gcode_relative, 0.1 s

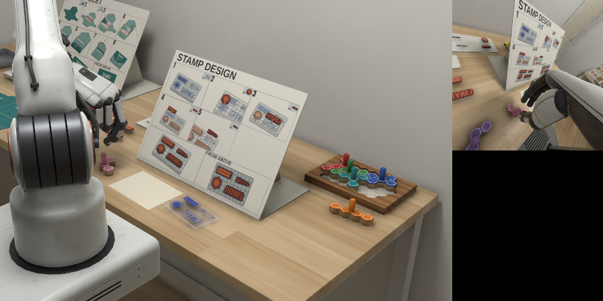R 444 398 96, -1 -1 -100, 51 -86 0, 20, tips 21 46 177, 34 87 178, 9 87 178, -14 57 94, -30 55 85. Base. Camera -426 -792 802, 66 59 -46, 67 -74 2

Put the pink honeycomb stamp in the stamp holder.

G91 G1 X-1.0 Y0.0 Z-10.0
